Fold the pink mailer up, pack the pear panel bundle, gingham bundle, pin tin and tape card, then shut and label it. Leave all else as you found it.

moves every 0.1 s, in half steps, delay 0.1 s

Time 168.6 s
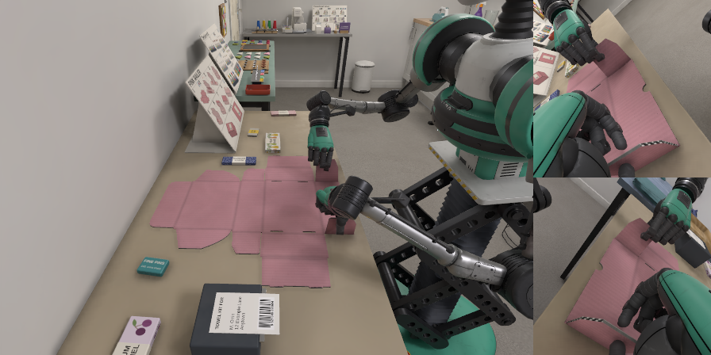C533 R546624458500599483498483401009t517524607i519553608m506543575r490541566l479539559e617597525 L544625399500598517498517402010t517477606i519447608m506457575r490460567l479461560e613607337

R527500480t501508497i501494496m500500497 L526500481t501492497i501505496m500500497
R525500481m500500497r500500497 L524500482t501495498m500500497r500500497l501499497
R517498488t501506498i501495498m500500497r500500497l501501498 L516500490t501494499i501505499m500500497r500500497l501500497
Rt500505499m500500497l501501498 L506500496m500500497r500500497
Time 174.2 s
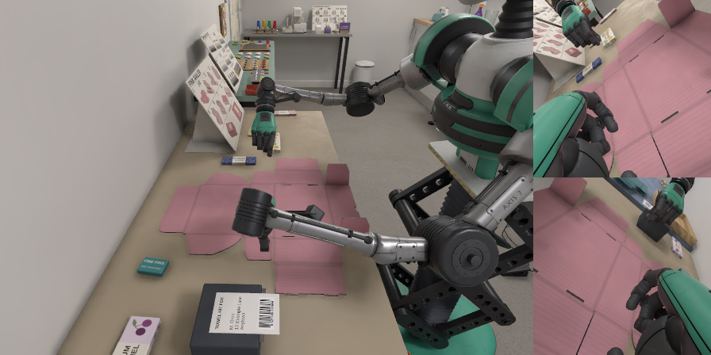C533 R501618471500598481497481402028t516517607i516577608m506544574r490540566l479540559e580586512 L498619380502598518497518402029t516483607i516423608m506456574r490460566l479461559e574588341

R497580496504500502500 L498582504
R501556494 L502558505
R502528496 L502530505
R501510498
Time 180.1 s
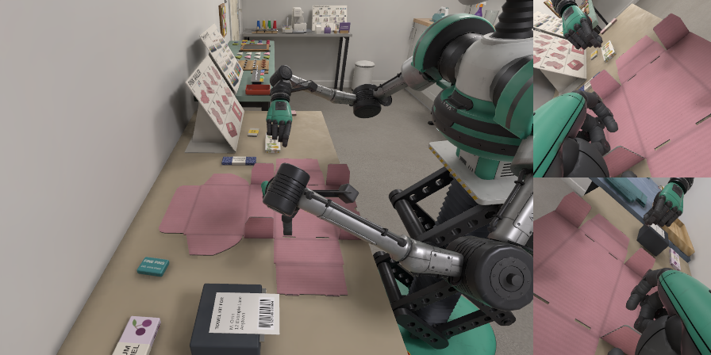C533 R515607470498598482497482402028t516517607i516577608m506544574r490540566l479540559e590589519 L513608380499598518498518402029t516484607i516423608m506456574r490460566l479461559e585590329

R540546585 L538546414498502499500
R538552580 L534552419
R533560566 L528560431
R521576541 L520574458
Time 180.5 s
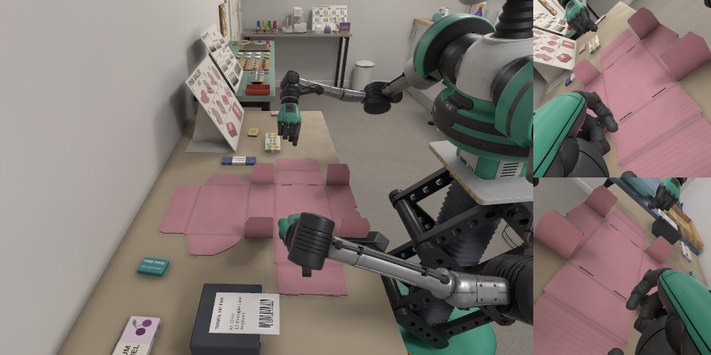C533 R524617488499598482498482402028t516517607i516577608m506544574r490540566l479540559e602590527 L520617361500598518497518402029t516484607i516423608m506456574r490460566l479461559e596591321

R510584516 L509584485
R504572502 L503574499
R502550496 L499550502
R502524496 L501524503
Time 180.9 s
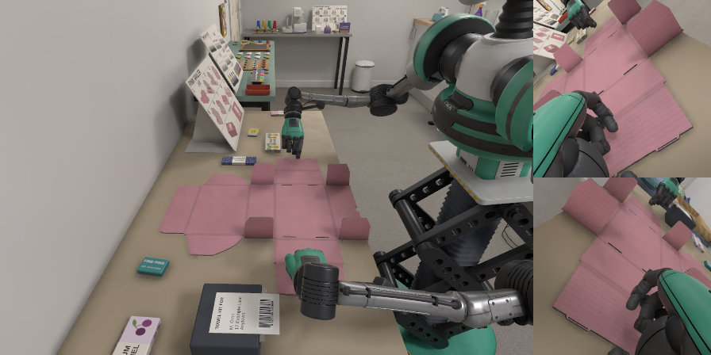C533 R527633493500598482498482402028t516517607i516577608m506544574r490540566l479540559e606592526 L523634356501598518497518402029t516484607i516423608m506456574r490460566l479461559e601593321

R501510498
L501506503
Rt501499500 Lt501500500
R500508496 L499506506
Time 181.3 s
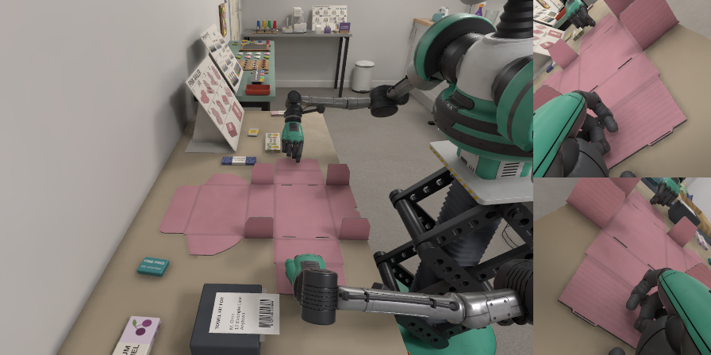C533 R527635493499599483498483401027t515518606i516577608m506544574r490540566l479540559e606593526 L523636356500598517497517402029t515483607i516423608m506456574r490460566l479461559e601593322

R501508485t501498500 L499506515
R501508474 L500504524
R499508473t501499500 L501504525
R500508480 L500504520t501500500
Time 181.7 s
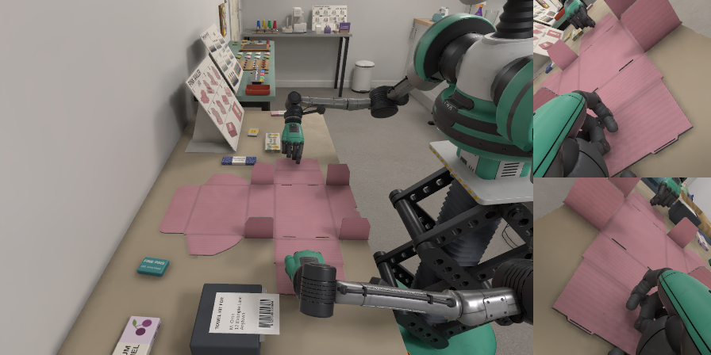C533 R527635490499599484498483401028t516517606i516577608m506544574r490540566l479540559e606593525 L523636359500599517497517401028t516483607i516423608m506456574r490460566l479461559e601594323

R501508487t501499500
L499506506
hold
L502506505t500499499
R501506494 L502502505
R502500492 L500496509
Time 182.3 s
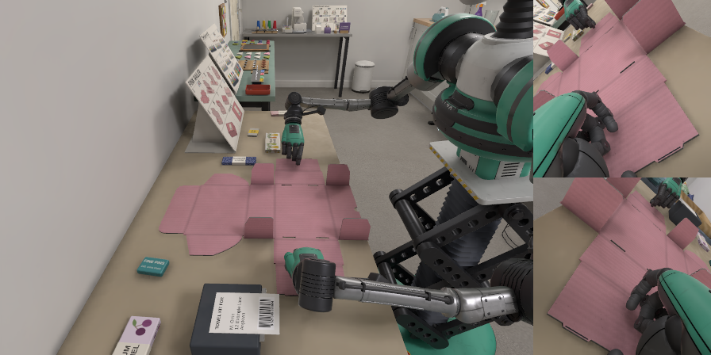C533 R527635489499599484498484401029t516516607i516577608m506544574r490540566l479540559e606594525 L523636360500599517497517401029t516484607i516423608m506456574r490460566l479461559e601594323

R501492489t501501500 L501488512
R501482489 L501478512
R501472487t500504499 L502472510
R502468486t499505498 L502466514t499497498
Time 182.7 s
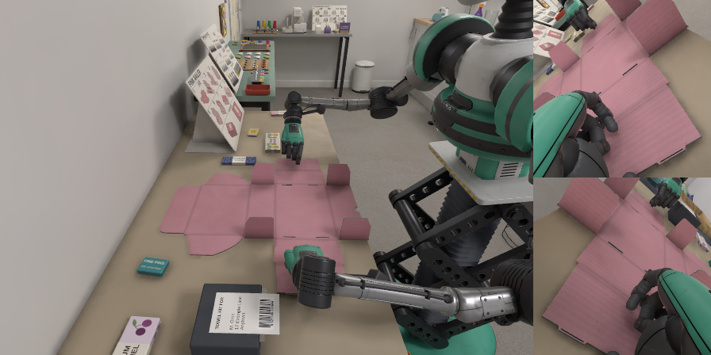C533 R527633488499599483498483401032t518513608i516577608m506544574r490540566l479540559e606593525 L523634361500599517497517401031t517485607i516423608m506456574r490460566l479461559e601594323

R500464480 L501464521t499496498
R499460473t498507497 L501462527
R499458464498500499500t498507496 L502462534t499495498
R501464456t497508496 L502464543t498495497
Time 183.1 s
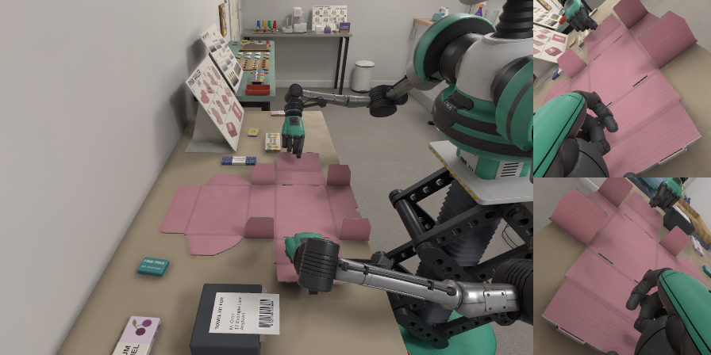C533 R527626486499599484497484401032t518513608i516577608m506544574r490540566l479540559e605592526 L523626363500599517497517401031t517485607i516423608m506456574r490460566l479461559e600593322

R500472449 L501470549t498495498
R498480444t497505498 L501480554
R496486456 L499484539t499498499
R497484501t498500500 L498482499
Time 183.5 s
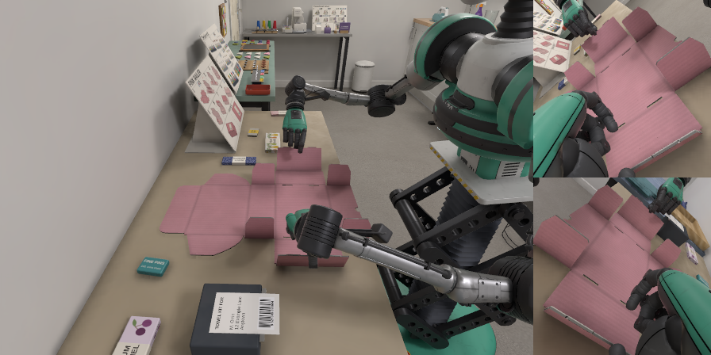C533 R527617476499599484497484401024t516522605i516577608m506544574r490540566l479540559e603593524 L524618373500599517497517401025t515480605i516423608m506456574r490460566l479461559e598594324

R499474539t499498501 L498472462t500502500
R501466558t501496502 L500466443t501503501
R504470553t501496502 L501470447t501503501
R502482529 L499484469
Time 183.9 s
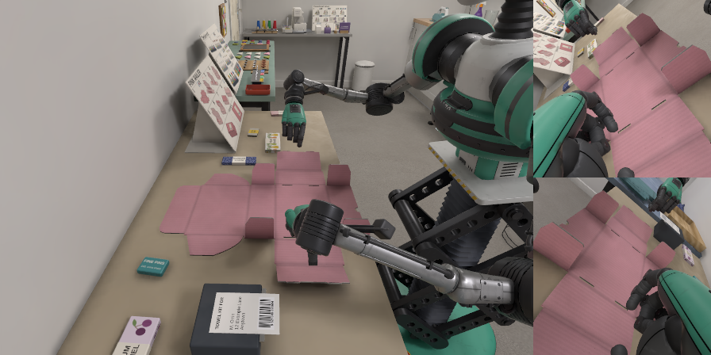C533 R526613483500598483497483402025t515520606i516577608m506544574r490540566l479540559e603590527 L523613366500598518497518402026t515481606i516423608m506456574r490460566l479461559e598591321

hold
R499502502 L500500500
Lt500501500
R501500503496502500500 L502498514t499505503i499497503
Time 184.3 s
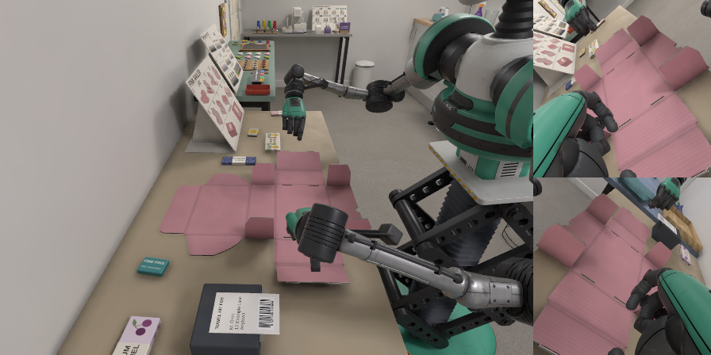C533 R527611487500598483497483402028t516517607i516577608m506544574r490540566l479540559e603589528 L523611362500598518497518402028t516482606i516423608m506456574r490460566l479461559e598590320

R502504510484504501500 L506496554496500500500t499509511i499491512
R502508519472506502500 L508494592494500499500t499512515i499487517
R501510525465506504500 L509490608494500499500t500516514i500484513
R500510524465506504500 L510490611496500500500t499517507i500486505
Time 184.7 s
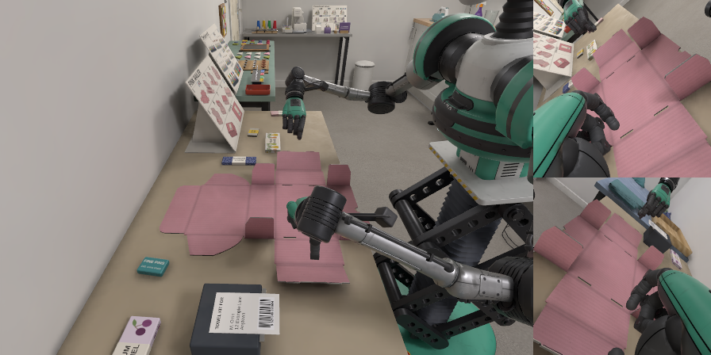C533 R527611488498596472495472404028t516517607i516577608m506544574r490540566l479540559e606591528 L524611373501599515497515401041t515491617i515413620m506456574r490460566l479461559e596592322

R501510521466506502500 L511492609496500500500t503513503
R502510519466506502500 L511494604496500500500t501505501i500495500
R501512521468506503500 L509502599495500502500t500502500
R500514520468506503500 L508518590493500501500
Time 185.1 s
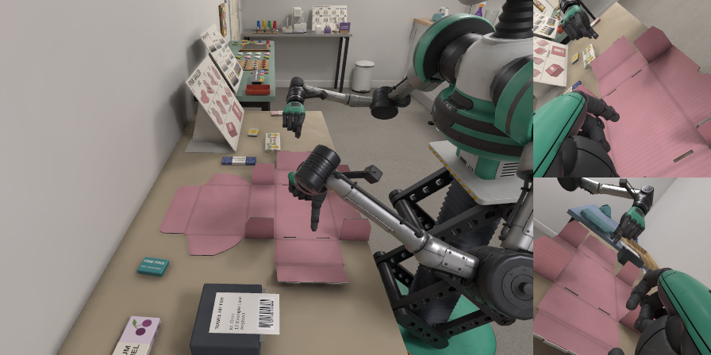C533 R527613492494585448492448415028t516517607i516577608m506544574r490540566l479540559e609594525 L527609396501599511497511401066t517509624i515399625m506456574r490460566l479461559e590594331

R500520513472504502500 L505544573493500501500
R502532505479502501500 L502568556491500500500
R501548494 L502586543491500500500
R500554482 L503588532491500500500
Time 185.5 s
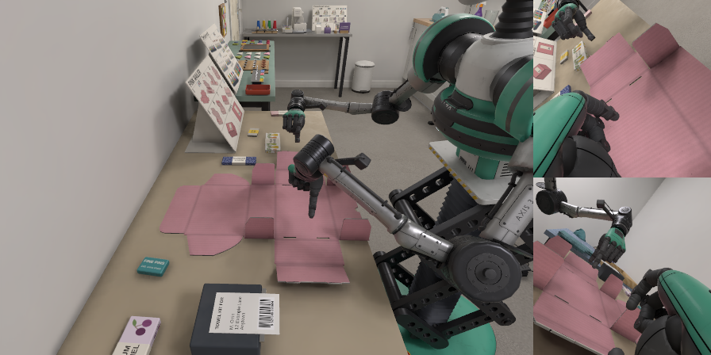C533 R527617495491573432491431428028t516517607i516577608m506544574r490540566l479540559e609597521 L528617412501600504497504400067t515509624i515398625m506456574r490460566l479461559e587597339

R499544469500500500500 L501572516
R500526462e507510490 L500548504
R500510453 L500526500
R501500456 L501516498499498502500
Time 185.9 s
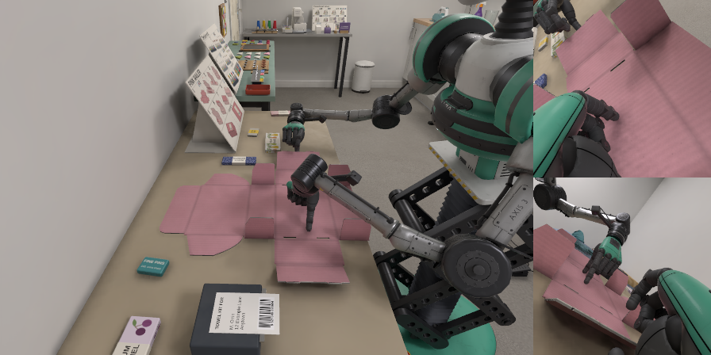C533 R527626489491572431491430429028t516517607i516577608m506544574r490540566l479540559e608600518 L528632417501600500496500400067t515510624i515398625m506456574r490460566l479461559e588600342

R499498473 L501520498
L501522498t500498501
hold
Lt500497501
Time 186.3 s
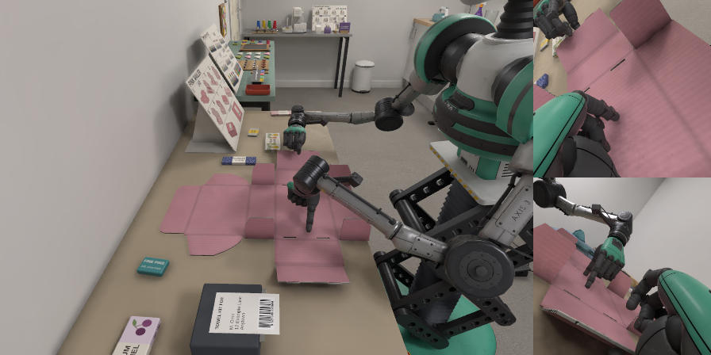C533 R527626483491572431491431429028t516517607i516577608m506544574r490540566l479540559e610601516 L528632417499600501497501400068t515511623i515398625m506456574r490460566l479461559e589600342

Lt500496501
hold
hold
Lt500495502
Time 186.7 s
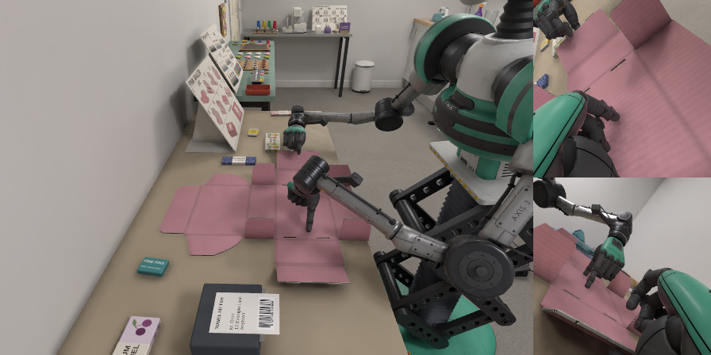C533 R527626483490572431491430429028t516517607i516577608m506544574r490540566l479540559e610601516 L528632417499600501497501400068t515511623i515398625m506456574r490460566l479461559e589600342

R495502502
Lt501494502i501499500
hold
Lt500494502
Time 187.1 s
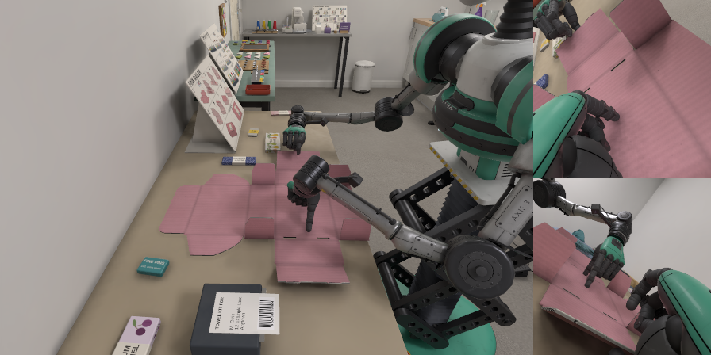C533 R527626483490572431491430429028t516517607i516577608m506544574r490540566l479540559e609601516 L528632417499600501497501400068t515510624i515398625m506456574r490460566l479461559e589600342

Lt500494502
Rt500501500i500499500
Rt501506500i500495500 L501522498t500493502
hold
Ri501495500 Li500499500
Ri501495500
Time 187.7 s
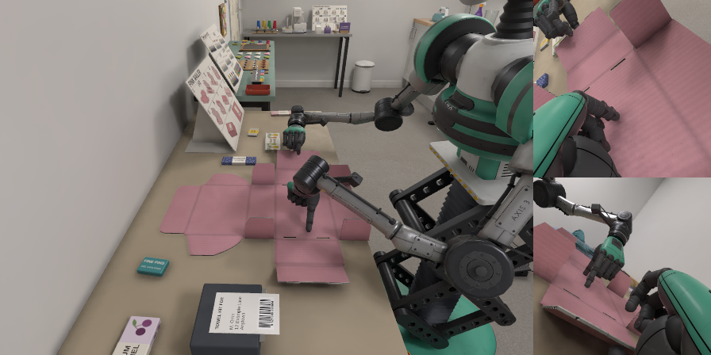C533 R527626483490572431491430429021t516522607i517572608m506544574r490540566l479540559e609601516 L528632417499600501497501400068t515510624i515398625m506456574r490460566l479461559e589600342

Ri501495500
Rt500498500i500495500 Lt500492502
Rt500496499i500495500
Ri501495500 Li499499500
